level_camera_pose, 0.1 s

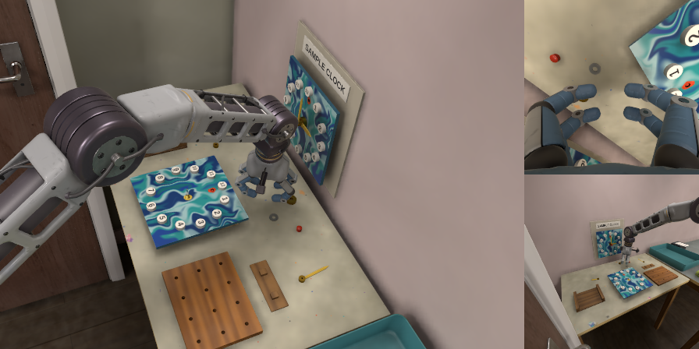R 71 864 753, 2 99 13, -98 0 18, 34, tips 19 -26 131, 18 24 131, -18 24 131, -18 -24 130. Base. Camera 1723, 5 73 68, 100 -7 0
R518716438502599513402500518034t500500500i500500500m500500500r500500500 B500500500

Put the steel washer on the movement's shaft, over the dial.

R523719436502599515402499522034t500503500i500499500m500499499r500501500
